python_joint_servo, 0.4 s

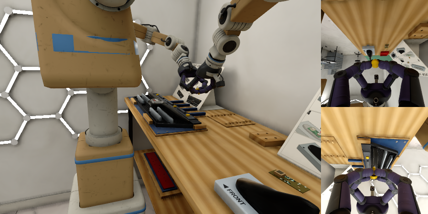R joints 94 21 -105 104 -41 5 -7, 366 5 182, -1 57 -82, -100 -2 0, 1, tips 0 -10 130, 0 7 130. L joints 82 35 -101 107 -28 7 -20, 366 9 190, 1 -79 -61, 100 1 0, 13, tips 0 17 129, 0 -13 130. Torso joints 616. Base. Camera -7 -637 328, 31 91 -27, 95 -31 3
right.servo_j([1.644, 0.361, -1.830, 1.806, -0.719, 0.086, -0.121])
right.gripper.move(0.001)
right.move_thumb(0.000, -0.010, 0.130)
right.move_index(0.000, 0.007, 0.130)
left.servo_j([1.432, 0.617, -1.756, 1.875, -0.482, 0.125, -0.346])
left.gripper.move(0.013)
left.move_thumb(0.000, 0.017, 0.129)
left.move_index(0.000, -0.013, 0.130)
torso.move(0.616)
base.move(0.000, 0.000, 0.000)

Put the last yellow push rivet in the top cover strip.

right.gripper.move(0.003)
right.move_thumb(0.000, -0.012, 0.130)
right.move_index(0.000, 0.009, 0.130)
left.gripper.move(0.000)
left.move_thumb(0.000, 0.012, 0.128)
left.move_index(0.000, -0.006, 0.127)
